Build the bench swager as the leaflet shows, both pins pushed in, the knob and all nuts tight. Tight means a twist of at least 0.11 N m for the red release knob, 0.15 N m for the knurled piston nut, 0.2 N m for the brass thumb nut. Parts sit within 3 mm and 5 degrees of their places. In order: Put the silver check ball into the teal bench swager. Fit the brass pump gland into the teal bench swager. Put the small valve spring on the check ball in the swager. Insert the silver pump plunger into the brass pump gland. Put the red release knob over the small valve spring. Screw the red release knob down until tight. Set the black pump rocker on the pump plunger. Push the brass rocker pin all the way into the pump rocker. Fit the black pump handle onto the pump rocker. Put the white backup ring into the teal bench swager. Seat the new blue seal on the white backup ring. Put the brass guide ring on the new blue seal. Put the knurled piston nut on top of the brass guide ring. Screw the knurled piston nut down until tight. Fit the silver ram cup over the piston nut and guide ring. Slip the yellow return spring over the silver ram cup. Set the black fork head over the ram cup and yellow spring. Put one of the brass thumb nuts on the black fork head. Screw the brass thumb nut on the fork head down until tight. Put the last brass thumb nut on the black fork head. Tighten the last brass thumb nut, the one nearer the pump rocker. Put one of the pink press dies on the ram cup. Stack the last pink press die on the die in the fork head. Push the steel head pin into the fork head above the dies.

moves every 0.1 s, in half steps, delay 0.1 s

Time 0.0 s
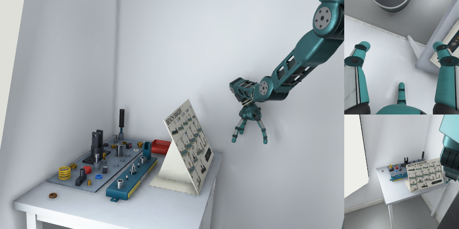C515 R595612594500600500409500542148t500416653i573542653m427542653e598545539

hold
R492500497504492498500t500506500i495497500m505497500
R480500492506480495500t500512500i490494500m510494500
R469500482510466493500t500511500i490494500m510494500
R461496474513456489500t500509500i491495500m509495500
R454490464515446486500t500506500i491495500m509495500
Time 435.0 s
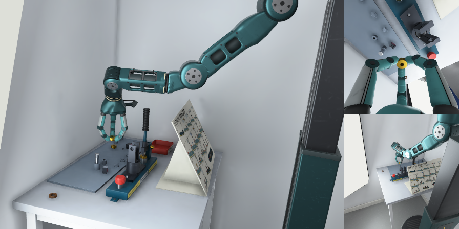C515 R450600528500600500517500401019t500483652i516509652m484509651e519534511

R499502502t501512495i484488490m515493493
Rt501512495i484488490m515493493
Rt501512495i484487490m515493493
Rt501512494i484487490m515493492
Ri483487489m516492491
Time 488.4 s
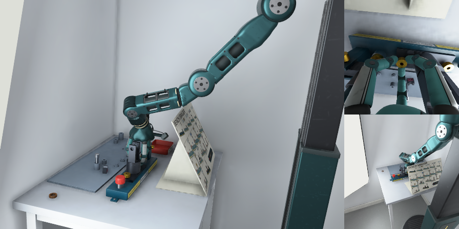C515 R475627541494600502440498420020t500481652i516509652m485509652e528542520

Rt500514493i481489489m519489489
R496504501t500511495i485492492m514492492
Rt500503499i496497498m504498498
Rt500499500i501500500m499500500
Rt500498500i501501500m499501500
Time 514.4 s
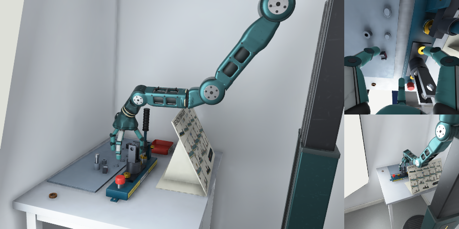C515 R460617540500600492576495435106t500438653i553531653m447531653e538549523

R511434487511542487500t500504500i490494500m510494500
R515442486511544489500t500507500i490494500m510494500
R519454487511544493500t500508500i490494500m510494500
R522466488506546498500t500509500i490494500m510494500
R525476487502546501500t500509500i489494500m511494500
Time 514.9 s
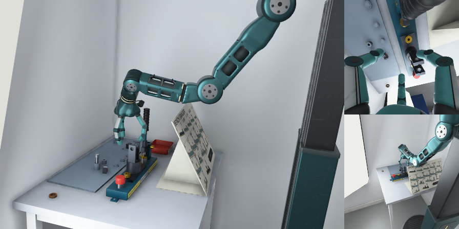C515 R464602537506600499546497411078t500447653i539523653m462522653e535547518

R527488486501546502500t500512500i489494500m510494500
R527492484501546504500t500512500i495497500m505497500
R527494484502546506500t500512500i495497500m504498500
R527496486502546506500t500502499i497498499m503498499
R526498489500544506500t500505498i490494497m509495497
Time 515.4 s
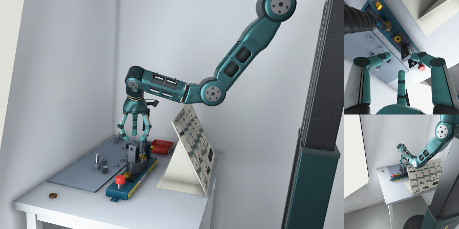C515 R471599533501600499506499400050t500464653i528516653m472516653e537548516

R525500493500544506500t500504500i499499500m501499500
R526502503498546507500t500504501
R523508517498546507500t500503501
R517524531498542507500t500503499i496498499m504498499
R508544537497538505500t500502500i501500500m499501500
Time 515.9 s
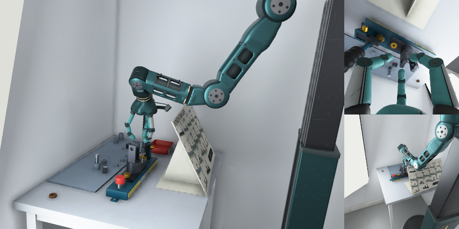C515 R477600534494600499466497406044t500469653i525515653m475515652e540550516

R499566527499528502500
R494576516499520502500
R494576508500512500500
R496570507500508500500
R499556511
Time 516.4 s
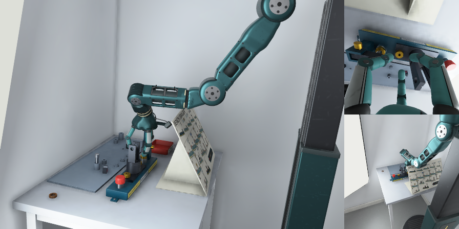C515 R477618540492600499448495415043t500470653i526515652m474515652e538549519

R502540514
R503520510
hold
R500500500
hold
hold
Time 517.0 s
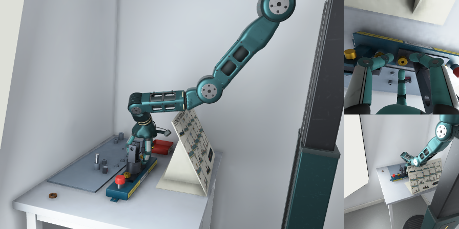C515 R477625542492600499447495415043t500470653i526515652m474515652e535547520

hold
hold
R502498499
hold
hold
hold
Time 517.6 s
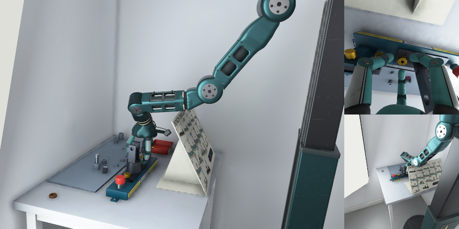C515 R477624542492600499447495415043t500470653i526515652m474515652e536547520

R500508500
R500516500
R500520500
R500518500
R500510500
hold
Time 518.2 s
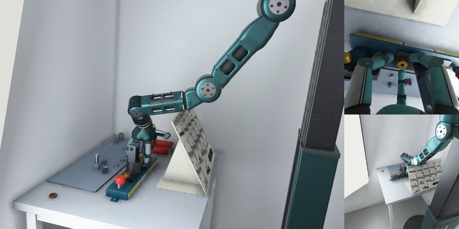C515 R477628542492600499447495415043t500470653i526515652m474515652e534546520

hold
hold
Rt500505500i496498500m504498500
hold
Rt500505500i496498500m504498500
Rt500505500i496498500m504498500
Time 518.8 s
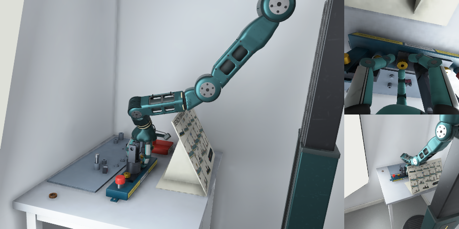C515 R477628542492600499447495415036t500474653i523513652m477513652e534546520

Rt500505500i496498500m504498500
Rt500505500i496498500m499500500
Rt500505500i496497500m499500500
Rt500505500i496497500
Rt500505500i496497500
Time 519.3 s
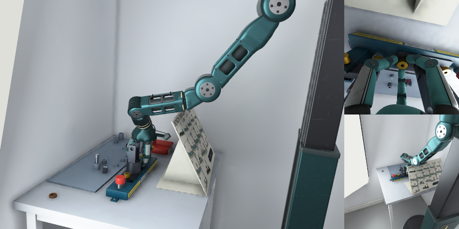C515 R477628542492600499447495415027t500482653i518510653m477513653e534546520

Rt500505500i496497500
Rt500505500i495497500
Rt500505498i494497497m507496498
Rt500513492i483490489m519489491
Rt500521486i473485479m529483482
hold
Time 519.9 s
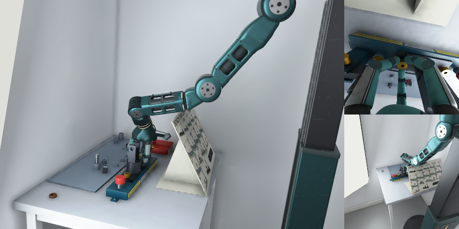C515 R477628542492600499447495415020t500487652i514508652m478513653e534546520

R498498499t500518489i476486483m528484483
R497498497498508501500t500519488i474485481m531482480
R497498497498522501500t500521486i471484478m534480477
R495498497498532501500t500523485i470483476m535480475
R495498497498536501500t500522486i470484477m536480475
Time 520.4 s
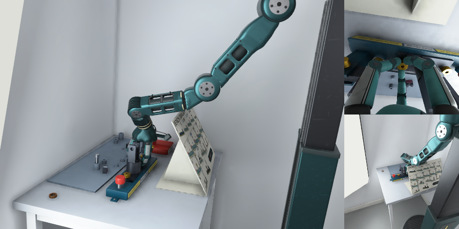C515 R478629541492600499441494419016t500490650i512507651m478513652e533545521

R495496497496530501500i471484477m535480476
R493496498498516501500i471485477
Rt500520487i471485477
Ri471485477
Ri471486477
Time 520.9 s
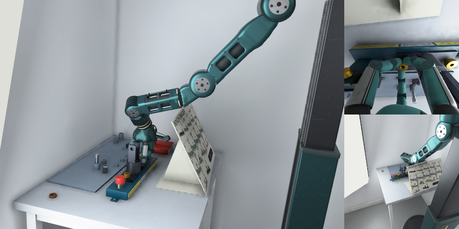C515 R478629541492600499427494431015t500491650i511506650m478513652e529543522

Rt499515492i476489484m530483482
Rt499509495i483494490m523487488
Rt499504498i488498494m517491492
Rt499502499i492500496m513493494
R494498502501492502500t499500500i494501498m511495496
R494498502502476501500t499500501i495501499m509496497
R496498501502462501500t500499500i496501499m507497497
R497500503502458501500i497501499m505497498
